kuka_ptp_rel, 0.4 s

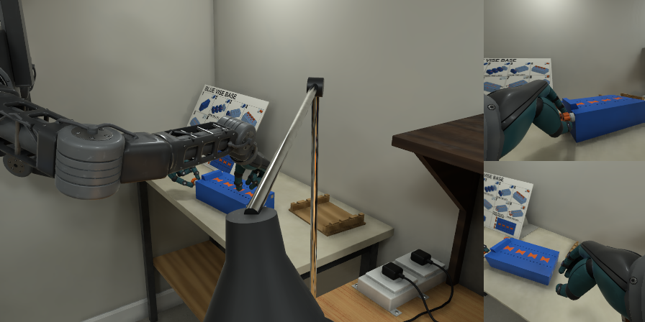R joints 72 54 -81 91 90 -43 19, 609 -184 144, -14 35 -93, 93 36 0, 20, tips 15 29 124, 24 64 125, 6 64 125, -10 40 66. L joints -9 18 -27 112 -45 -29 91, 530 101 54, 65 -41 -64, -76 -35 -55, 7, tips 15 -32 124, 15 -63 125, 6 -45 63, -10 -43 56. Torso joints 428. Base. Camera 271 -1178 595, 29 89 -34, 95 -31 0

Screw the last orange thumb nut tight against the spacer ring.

R: PTP_REL {A1 -0.01, A2 0.00, A3 -0.01, A4 0.05, A5 -0.04, A6 0.02, A7 0.06}
R: GRIP(20.7)
L: PTP_REL {A1 -0.05, A2 0.04, A3 0.03, A4 0.04, A5 0.02, A6 0.01, A7 -0.01}
L: GRIP(12.0)
L: SET_thumb({thumb_x -0.2, thumb_y 7.8, thumb_z 1.2})
L: SET_index({index_x -0.7, index_y -7.0, index_z 1.1})
L: SET_middle({middle_x 0.0, middle_y 0.0, middle_z 1.5})
L: SET_ring({ring_x 0.0, ring_y 0.5, ring_z 2.0})
